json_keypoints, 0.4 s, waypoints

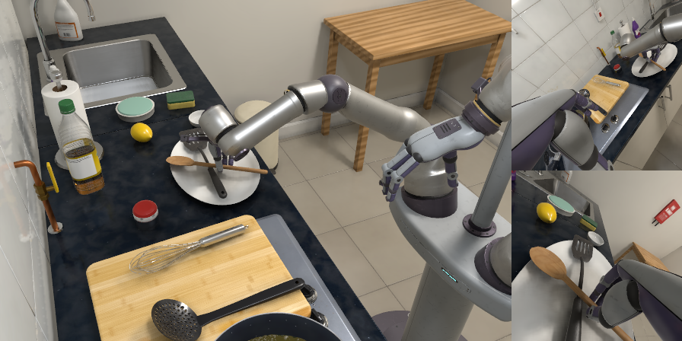R 579 -423 944, -1 0 -100, -45 -89 0, 7, tips 17 38 138, 23 63 139, 5 61 138, -12 57 134. L 381 119 1219, 0 0 -100, -93 37 0, 106, tips 17 12 136, 28 -115 137, 5 -116 138, -18 -116 134. Camera 943 616 1810, -32 -71 -63, -91 42 -1
{"right": {"points": [580.6, -422.7, 1063.8, 585.4, -410.3, 943.8, 573.2, -434.7, 943.9], "thumb": [17.0, 38.1, 137.7], "index": [23.4, 62.5, 138.7], "middle": [5.5, 61.2, 137.8], "ring": [-12.3, 57.2, 134.3]}, "left": {"points": [381.3, 118.8, 1339.0, 323.0, 141.5, 1218.9, 439.9, 95.6, 1219.1], "thumb": [16.6, 12.1, 135.8], "index": [28.4, -114.9, 137.3], "middle": [5.5, -115.6, 137.8], "ring": [-17.6, -116.0, 133.8]}}

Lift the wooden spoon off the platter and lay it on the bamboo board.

{"right": {"points": [580.5, -422.7, 1064.1, 586.5, -407.9, 944.0, 571.8, -437.3, 944.1], "thumb": [17.1, 34.9, 138.0], "index": [23.5, 65.8, 138.9], "middle": [5.5, 64.8, 138.4], "ring": [-12.4, 61.1, 134.4]}}
